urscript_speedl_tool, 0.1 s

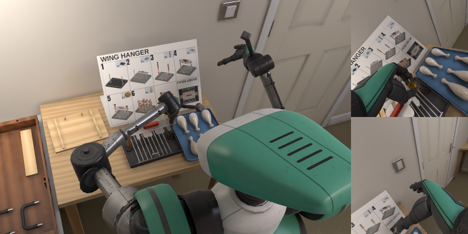R 265 827 1020, -61 64 47, 62 0 79, 96, tips 15 -12 123, 21 106 124, 4 106 125, -13 107 122, -28 104 102. L 67 1035 882, -1 100 0, -6 0 -100, 15, tips 16 -31 124, 24 -62 126, 6 -59 125, -9 -40 60, -21 -40 54. Base. Camera 1166, 6 76 65, 100 -8 0

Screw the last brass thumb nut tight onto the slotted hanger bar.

speedl(in_tool([0.000, 0.000, 0.000, 0.00, 0.00, 0.00]), a=5) # right
rq_move(0) # right
set_thumb([0.000, 0.000, 0.000]) # right
set_index([0.000, 0.000, 0.000]) # right
set_middle([0.000, 0.000, 0.000]) # right
set_ring([0.000, 0.000, 0.000]) # right
set_little([0.000, 0.000, 0.000]) # right
speedl(in_tool([0.000, 0.000, 0.000, 0.05, 0.06, 0.16]), a=5) # left
rq_move(254) # left
set_thumb([-0.004, 0.037, 0.011]) # left
set_index([0.005, -0.017, 0.006]) # left
set_middle([0.004, -0.022, 0.010]) # left
set_ring([0.000, 0.000, 0.000]) # left
set_little([0.000, 0.000, 0.000]) # left
set_base([0.000, 0.000, 0.00])
